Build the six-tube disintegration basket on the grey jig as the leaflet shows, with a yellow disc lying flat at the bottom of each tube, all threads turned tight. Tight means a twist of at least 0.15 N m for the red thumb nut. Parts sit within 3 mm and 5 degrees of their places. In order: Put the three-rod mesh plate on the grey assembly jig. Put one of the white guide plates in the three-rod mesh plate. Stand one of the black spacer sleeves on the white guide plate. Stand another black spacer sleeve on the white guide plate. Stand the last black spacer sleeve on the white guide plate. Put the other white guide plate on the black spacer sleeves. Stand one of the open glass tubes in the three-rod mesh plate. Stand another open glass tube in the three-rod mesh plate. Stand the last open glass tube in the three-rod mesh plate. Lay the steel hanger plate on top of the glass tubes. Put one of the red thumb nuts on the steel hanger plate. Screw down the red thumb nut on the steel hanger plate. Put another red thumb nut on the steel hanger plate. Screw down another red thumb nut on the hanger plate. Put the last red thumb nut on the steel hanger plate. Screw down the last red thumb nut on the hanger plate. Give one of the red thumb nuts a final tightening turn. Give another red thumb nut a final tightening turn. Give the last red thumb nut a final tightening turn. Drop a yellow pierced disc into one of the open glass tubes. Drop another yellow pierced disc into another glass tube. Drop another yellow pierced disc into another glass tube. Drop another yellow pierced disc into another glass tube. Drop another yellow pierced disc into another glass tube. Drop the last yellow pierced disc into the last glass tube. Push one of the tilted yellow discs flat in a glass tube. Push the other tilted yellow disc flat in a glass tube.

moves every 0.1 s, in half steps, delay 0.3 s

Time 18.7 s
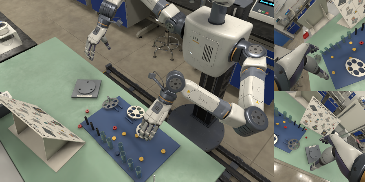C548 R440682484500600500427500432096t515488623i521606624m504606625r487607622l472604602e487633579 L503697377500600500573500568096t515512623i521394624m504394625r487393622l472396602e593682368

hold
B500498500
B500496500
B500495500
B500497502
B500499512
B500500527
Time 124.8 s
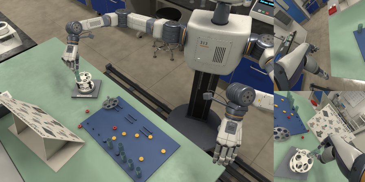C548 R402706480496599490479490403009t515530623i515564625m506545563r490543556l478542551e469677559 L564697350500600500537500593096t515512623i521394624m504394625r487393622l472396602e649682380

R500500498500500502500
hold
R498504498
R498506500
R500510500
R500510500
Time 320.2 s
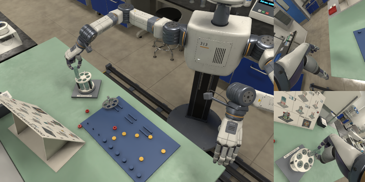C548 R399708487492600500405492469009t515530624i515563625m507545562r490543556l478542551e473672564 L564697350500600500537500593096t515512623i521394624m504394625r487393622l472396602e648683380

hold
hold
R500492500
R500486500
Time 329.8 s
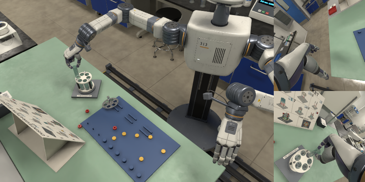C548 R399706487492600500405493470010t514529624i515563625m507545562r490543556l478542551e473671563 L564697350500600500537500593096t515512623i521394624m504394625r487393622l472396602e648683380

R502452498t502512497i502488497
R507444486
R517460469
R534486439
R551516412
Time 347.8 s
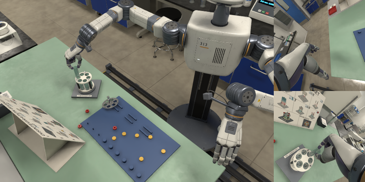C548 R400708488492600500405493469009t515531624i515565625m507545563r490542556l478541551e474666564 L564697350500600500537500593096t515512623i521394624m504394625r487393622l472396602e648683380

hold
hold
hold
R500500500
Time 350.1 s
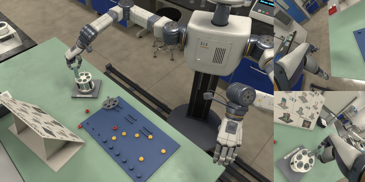C548 R400708487491600499405491470009t515530624i515564625m507545563r490542556l478541551e474666564 L564697350500600500537500593096t515512623i521394624m504394625r487393622l472396602e648683380

hold
hold
R500496500
R500490500
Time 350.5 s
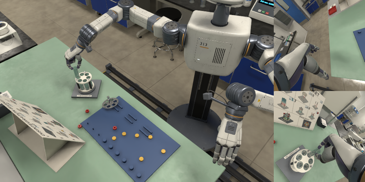C548 R399708487491600499405492469009t515530624i515564625m507545563r490542556l478541551e474666564 L564697350500600500537500593096t515512623i521394624m504394625r487393622l472396602e648683380

hold
hold
hold
hold
R500500502
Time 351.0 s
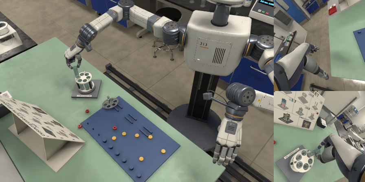C548 R400706487491600499405492469009t515530624i515564625m507545563r490542556l478541551e474666564 L564697350500600500537500593096t515512623i521394624m504394625r487393622l472396602e648683380

R500500504
R498502506
R498506504
R500510502
R500510500
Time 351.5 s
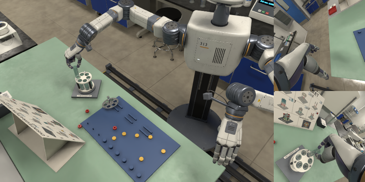C548 R400706487491600499405492469009t515530624i515564625m507545563r490542556l478541551e474666564 L564697350500600500537500593096t515512623i521394624m504394625r487393622l472396602e648683380

R500510500
R500500500
hold
hold
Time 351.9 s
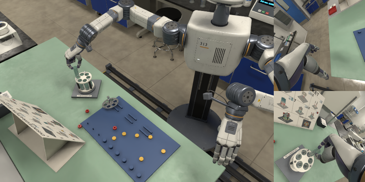C548 R399708488491600499405491469009t515531624i515564625m507545563r490542556l478541551e474666565 L564697350500600500537500593096t515512623i521394624m504394625r487393622l472396602e648683380

hold
hold
hold
R500494500
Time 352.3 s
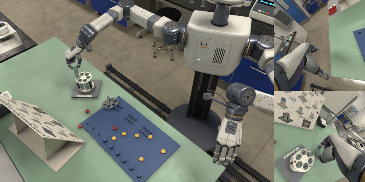C548 R399708488491600499405492469009t515530624i515564625m507545563r490542556l478541551e474666565 L564697350500600500537500593096t515512623i521394624m504394625r487393622l472396602e648683380

R500490500
R500490500
hold
hold
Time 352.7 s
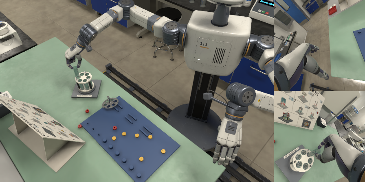C548 R399707488491600499405492469009t515530624i515564625m507545563r490542556l478541551e474666565 L564697350500600500537500593096t515512623i521394624m504394625r487393622l472396602e649683380

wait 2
R502500498
R502500496
R502504496
R502506498
R500508500
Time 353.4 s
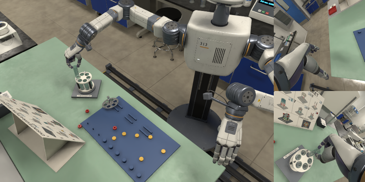C548 R399706488491600499405492469009t515530624i515564625m507545563r490542556l478541551e474666564 L564697350500600500537500593096t515512623i521394624m504394625r487393622l472396602e648683380

R500508500
R500508500
R500508500
R500500500
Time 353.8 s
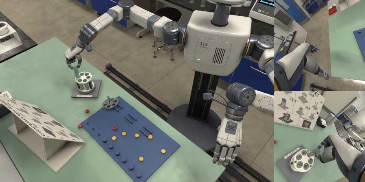C548 R400707487491600499405492469009t515530624i515564625m507545563r490542556l478541551e474666564 L564697350500600500537500593096t515512623i521394624m504394625r487393622l472396602e648683380

hold
hold
hold
hold
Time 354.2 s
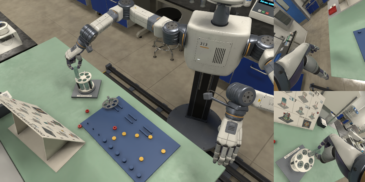C548 R400708487491600499405492469009t515530624i515564625m507545563r490542556l478541551e474666564 L564697350500600500537500593096t515512623i521394624m504394625r487393622l472396602e648683380

hold
R500494500
R500490500
R500490500
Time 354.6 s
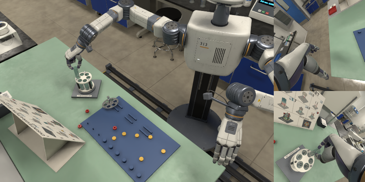C548 R400708487491600499405492469009t515530624i515564625m507545563r490542556l478541551e474666564 L564697350500600500537500593096t515512623i521394624m504394625r487393622l472396602e648683380

hold
hold
hold
hold
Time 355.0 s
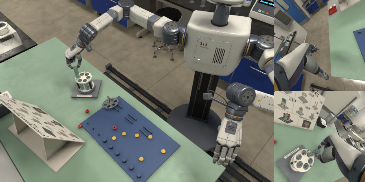C548 R400707487492600500405492469009t515530624i515564625m507545563r490542556l478541551e474666564 L564697350500600500537500593096t515512623i521394624m504394625r487393622l472396602e648683380

R498500500
R496500502
R496504502
R498508502
R498510500
R500510500
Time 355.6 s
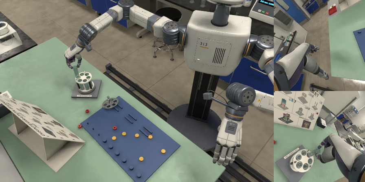C548 R399706487491600499405492469009t515530624i515564625m507545563r490542556l478541551e474666564 L564697350500600500537500593096t515512623i521394624m504394625r487393622l472396602e648683380

R500510500
R500500500
hold
hold
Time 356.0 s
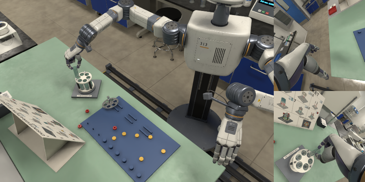C548 R399708487491600499405492469009t515530624i515564625m507545563r490542556l478541551e474666564 L564697350500600500537500593096t515512623i521394624m504394625r487393622l472396602e648683380

hold
hold
hold
R500494500
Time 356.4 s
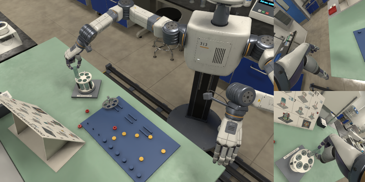C548 R399708487491600499405492469009t515530624i515564625m507545563r490542556l478541551e474666564 L564697350500600500537500593096t515512623i521394624m504394625r487393622l472396602e649683380

R500490500
R500490500
hold
R500498500
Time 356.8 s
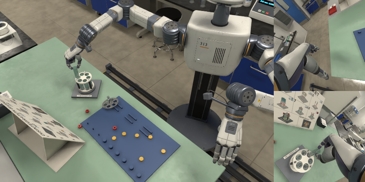C548 R399707487491600499405492469009t515530624i515564625m507545563r490542556l478541551e474665564 L564697350500600500537500593096t515512623i521394624m504394625r487393622l472396602e649683380

hold
hold
R500474500
R502452498
R508446488
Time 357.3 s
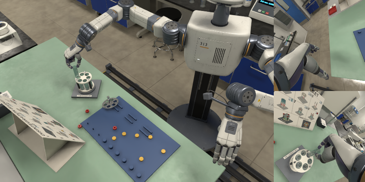C548 R399706487491600499405492469009t515530624i515564625m507545563r490542556l478541551e474665564 L564697350500600500537500593096t515512623i521394624m504394625r487393622l472396602e648683380

R517460471
R534488441
R551514412500500498500
R562538390
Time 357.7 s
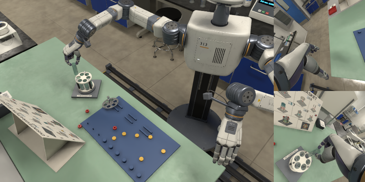C548 R400699487491600499405492470009t515530624i515564625m507545563r490542556l478541551e473665563 L564697350500600500537500593096t515512623i521394624m504394625r487393622l472396602e648683380

R566548386
R568558385
R566562388
R564566390
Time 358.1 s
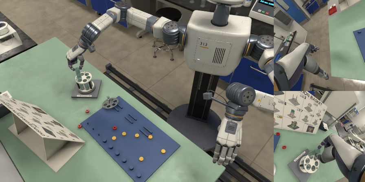C548 R408700472492600499405492470009t515530624i515564625m507545563r490542556l478541551e467666556 L564697350500600500537500593096t515512623i521394624m504394625r487393622l472396602e648683380

R562568392
R556572402
R549572418
R532564449
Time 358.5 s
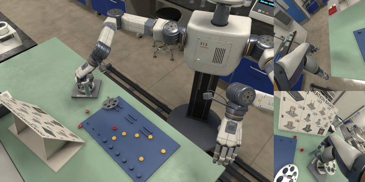C548 R423714447492600499405492470009t515530624i515564625m507545563r490542556l478541551e456672536 L564697350500600500537500593096t515512623i521394624m504394625r487393622l472396602e648683380

R515550475
R504530494
hold
hold
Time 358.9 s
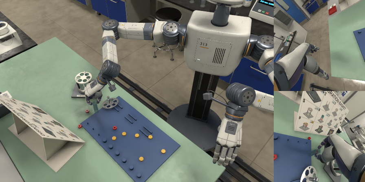C548 R431726433492600500405493470009t515530624i515564625m507545563r490542556l478541551e453677525 L564697350500600500537500593096t515512623i521394624m504394625r487393622l472396602e648683380

hold
hold
R500500500
R500502500
R500504500
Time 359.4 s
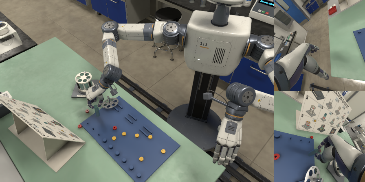C548 R431730433492600499405492470009t515530624i515564625m507545563r490542556l478541551e453678524 L564697350500600500537500593096t515512623i521394624m504394625r487393622l472396602e648683380

R500506498498500498500
R498506498
R498506500
hold
R500504500500500498500
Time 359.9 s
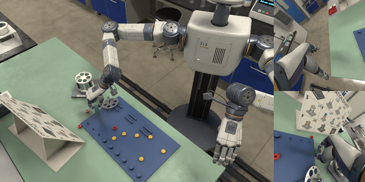C548 R431730432493600499405493470009t515530624i515564625m507545563r490542556l478541551e453678524 L564697350500600500537500593096t515512623i521394624m504394625r487393622l472396602e649683380

R500506500
R500506500
R500506500498500498500
R500500500500500500500
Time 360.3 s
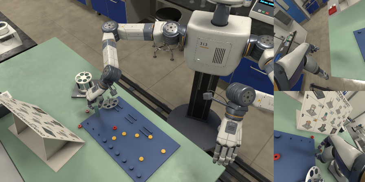C548 R431731432493600498405493470009t515530624i515564625m507545563r490542556l478541551e453678524 L564697350500600500537500593096t515512623i521394624m504394625r487393622l472396602e649683380

R500500500500500500500
hold
hold
hold
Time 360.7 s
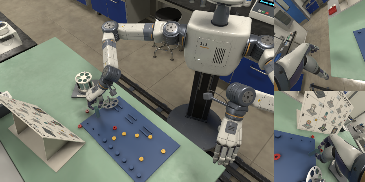C548 R431732433494600498405494470009t515530624i515564625m507545563r490542556l478541551e453678525 L564697350500600500537500593096t515512623i521394624m504394625r487393622l472396602e649683380

hold
Rt500509498i502490497r500501500
Rt500504499i501496499
R500500500t500499500i500501500r500499500
Rt500497500i499503500r500499500
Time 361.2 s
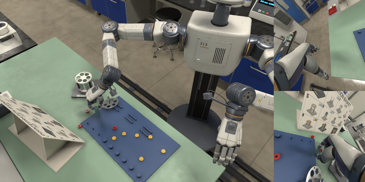C548 R431732432494600498405494470009t515530624i515564625m507545563r490542556l478541551e453678525 L564697350500600500537500593096t515512623i521394624m504394625r487393622l472396602e649683380

Rt500495500i499505500
Rt501490500i500509500m500499504r500499504l501498502
Rt501492500i501506500m500500506r500499503l501498505
Ri500504500m499500506r500499507l500499504
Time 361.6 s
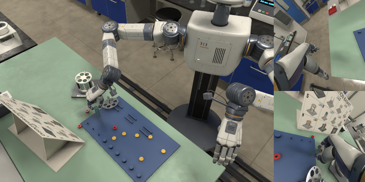C548 R431732432494600498405494470013t514528624i515567625m507545563r490542556l478541551e453678525 L564697350500600500537500593096t515512623i521394624m504394625r487393622l472396602e648683380

Rm499500506l500500506
Rm500499505r500500504l500500504
Rm500500502r500500502l501500503
Rm500500502r500500502
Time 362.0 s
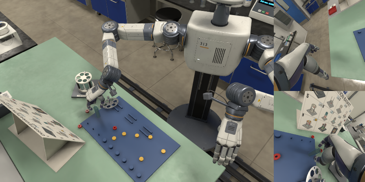C548 R431732432494600498405494470024t515520624i515574625m506544569r490540562l478540555e453678525 L564697350500600500537500593096t515512623i521394624m504394625r487393622l472396602e648683380

Rl500500501
hold
R500490500t500501500
R500468500t500505500i501495500m500500499r500500499l500500499
R498454500t500501500i501500500m500500501r500500501l501500500
R496466500500500498500t500505500i500495500m500500499r500500499
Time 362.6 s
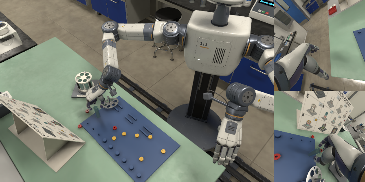C548 R431731432494600498405494470025t515519624i515575625m506543574r490540566l478539559e453678525 L564697350500600500537500593096t515512623i521394624m504394625r487393622l472396602e648683380

R494486498t500501500i500499500m500500501r500500501
R496500498502500498500t500505499i500494499m500500499r500500499l500500499
Rt500498500i500501500m500500501r500500501l500500501
hold
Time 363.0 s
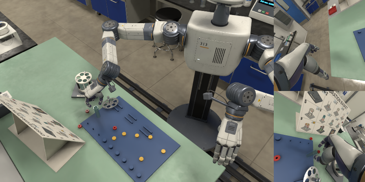C548 R431725432495600498405494470019t515523624i515572625m506543574r490540565l479539559e453677525 L564697350500600500537500593096t515512623i521394624m504394625r487393622l472396602e648683380

Rl500500501
hold
R500512502
R500526502
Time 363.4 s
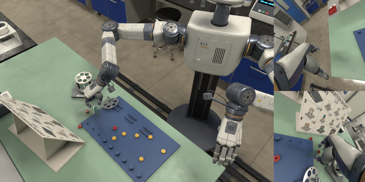C548 R430725432495600498405495470020t515523624i515572625m506543574r490540566l479539560e453677524 L564697350500600500537500593096t515512623i521394624m504394625r487393622l472396602e648683380

R500534502
R500530500
R500518500
R500508500
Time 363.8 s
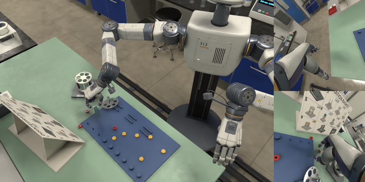C548 R430729432495600499405495469021t515522624i515572625m506543574r490540566l479539560e453677525 L564697350500600500537500593096t515512623i521394624m504394625r487393622l472396602e648683380

hold
hold
Rt500503500i500498500
Rt500511500i500489500
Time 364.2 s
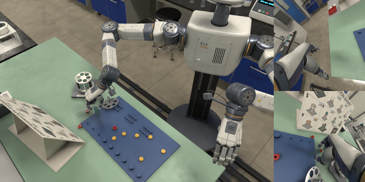C548 R430731432495600498405495469021t515522624i515572625m506543574r490540566l479539560e453678525 L564697350500600500537500593096t515512623i521394624m504394625r487393622l472396602e648683380

Rt500511500
Rt500502500i500499500
Rt501505498i501496498m500500498r500500498l500500498
Rt501510497i501490497m500500497r500500497
Rt501512497i501489497m500500497l501500497
Ri501489497m500500497r500500497
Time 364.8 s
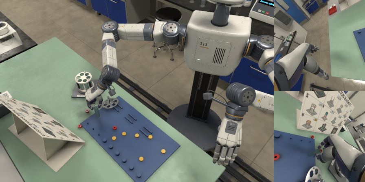C548 R430731432495600498405495469010t515529625i515566626m506543574r490540566l479539560e453678525 L564697350500600500537500593096t515512623i521394624m504394625r487393622l472396602e648683380

Rt501512497i502489497m500500497r500500497l501501497
Rm500500497r500500497
Rm500500497r500500497l500500498
Rm500500497r500500497l500500498
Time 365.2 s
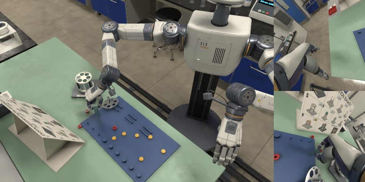C548 R430731432495600498405495469008t515530624i515564625m506543571r490540563l479539557e453678525 L564697350500600500537500593096t515512623i521394624m504394625r487393622l472396602e648683380

R500490500
R500466500m500500497r499501498l500501498
R498442502
R494428510
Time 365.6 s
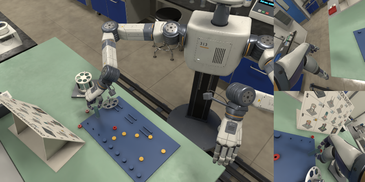C548 R430731432495600498405495469008t515530624i516564625m507543567r491540559l479540554e453678525 L564697350500600500537500593096t515512623i521394624m504394625r487393622l472396602e648683380

R485428529m500501498r500501499l500501499
R466430561
R449434590
R438440610m500501500r500501499l500500499
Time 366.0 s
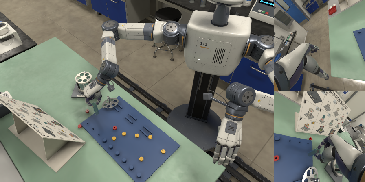C548 R430721433495600498405495469008t515530624i516564625m507544564r490541557l479541552e453675527 L564697350500600500537500593096t515512623i521394624m504394625r487393622l472396602e649683380

R434446616498500502500
R432452621e551470594
R432456623e553476584
R431464625e553486576
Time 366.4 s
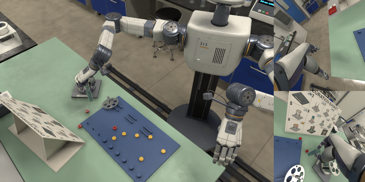C548 R420708451495600498405495469009t515530624i516564625m507545563r490542556l478542551e460668544 L564697350500600500537500593096t515512623i521394624m504394625r487393622l472396602e649683380

R434476618e548486562
R446492600
R459510574
R477530537
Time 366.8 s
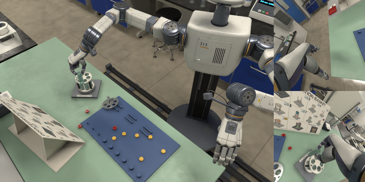C548 R406700475494600498405494469009t515530624i516564625m507545563r490542556l478542551e470664560 L564697350500600500537500593096t515512623i521394624m504394625r487393622l472396602e649683380

R492536512
R500524500
hold
hold
